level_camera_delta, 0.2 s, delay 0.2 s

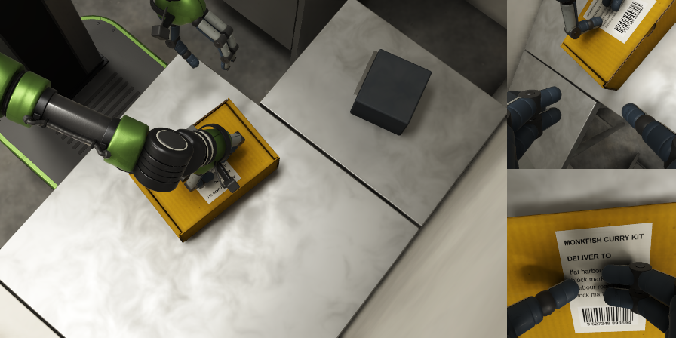R -66 1176 308, 4 100 1, -77 4 -64, 20, tips 0 -20 129, 12 17 130, -12 17 131. L -71 1078 478, 41 77 -50, -81 56 19, 59, tips 0 39 146, 12 -38 147, -12 -38 147. Base. Camera 2030, 1 97 25, 100 -1 0

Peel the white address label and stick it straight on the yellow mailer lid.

R521506470500500501505t500495504i500501501m500501501 L501500499500500500501t500500500i500500500m500500499 B500500500
